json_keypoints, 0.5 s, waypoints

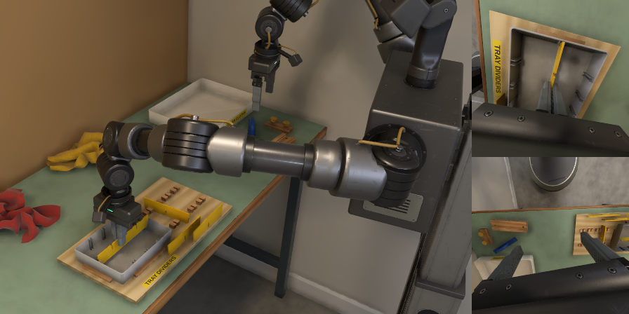R 436 -129 308, 0 0 -100, 0 100 0, 110. L 647 301 64, 0 0 -100, 98 -18 0, 2. Camera 79 1191 990, 26 -80 -54, -94 -34 6
{"right": {"points": [436.2, -129.3, 428.3, 436.1, -194.3, 308.3, 436.1, -64.3, 308.3]}, "left": {"points": [646.7, 300.8, 184.2, 657.5, 298.7, 64.2, 636.1, 302.7, 64.1]}}

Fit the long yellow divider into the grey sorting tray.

{"right": {"points": [435.9, -129.7, 428.7, 435.9, -194.7, 308.7, 435.8, -64.7, 308.7]}, "left": {"points": [646.7, 300.7, 170.3, 656.6, 298.8, 50.3, 637.0, 302.4, 50.3]}}
